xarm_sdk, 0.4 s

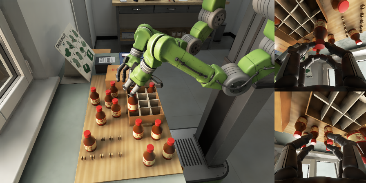R 518 -32 942, 41 23 -89, -48 88 1, 38, tips 19 -27 147, 18 27 146, -18 27 147, -18 -27 146. L 496 97 997, 39 -27 -88, 57 82 0, 20, tips 19 17 146, 18 -19 146, -18 -5 141, -18 5 141. Base. Camera 538 655 1454, -10 -76 -64, -99 12 1
right.set_servo_cartesian([518.0, -31.6, 942.4, 179.7, 27.7, -151.6])
right.set_gripper_position(255)
right.move_thumb(18.9, -26.8, 146.7)
right.move_index(18.4, 27.0, 146.2)
right.move_middle(-18.4, 26.8, 146.6)
right.move_ring(-18.4, -26.6, 146.4)
left.set_servo_cartesian([496.1, 97.5, 997.3, 179.9, 28.3, 145.1])
left.set_gripper_position(133)
left.move_thumb(19.0, 16.8, 145.7)
left.move_index(18.4, -18.9, 145.8)
left.move_middle(-18.4, -4.8, 140.9)
left.move_ring(-18.4, 5.1, 140.7)
base.move(0.0, 0.0, 0.0)

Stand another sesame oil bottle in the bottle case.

right.set_servo_cartesian([601.3, -19.0, 932.7, 180.0, 28.1, -154.5])
right.move_index(18.4, 27.1, 146.2)
right.move_middle(-18.4, 26.7, 146.7)
right.move_ring(-18.4, -26.9, 146.5)
left.set_servo_cartesian([487.5, 96.4, 984.5, 180.2, 28.0, 144.8])
left.set_gripper_position(34)
left.move_thumb(18.8, -10.6, 131.8)
left.move_index(18.4, 19.3, 124.8)
left.move_middle(-18.4, 18.0, 126.9)
left.move_ring(-18.4, -17.7, 126.8)
base.move(-0.1, 0.1, 0.0)
